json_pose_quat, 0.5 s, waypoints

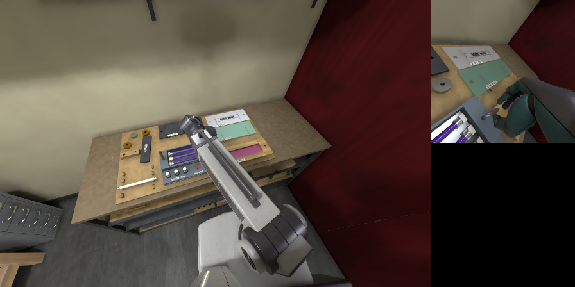R 572 155 982, 0 0 -100, 45 -89 0, 20, tips 15 30 122, 24 65 123, 6 65 123, -9 32 78, -18 33 70. Base. Camera 27 165 1658, 60 -6 -80, -9 -100 0
{"arm": {"position": [0.572, 0.155, 0.982], "rotation": [0.001, -0.972, -0.234, -0.001], "gripper": 0.020, "thumb": [0.015, 0.030, 0.122], "index": [0.024, 0.065, 0.123], "middle": [0.006, 0.065, 0.123], "ring": [-0.009, 0.032, 0.078], "little": [-0.018, 0.033, 0.070]}, "base": [0.000, 0.000, 0.000]}

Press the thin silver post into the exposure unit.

{"arm": {"position": [0.573, 0.155, 0.988], "rotation": [0.004, -0.972, -0.234, 0.002], "gripper": 0.021, "thumb": [0.016, 0.030, 0.122], "index": [0.024, 0.066, 0.123], "ring": [-0.009, 0.031, 0.077]}}
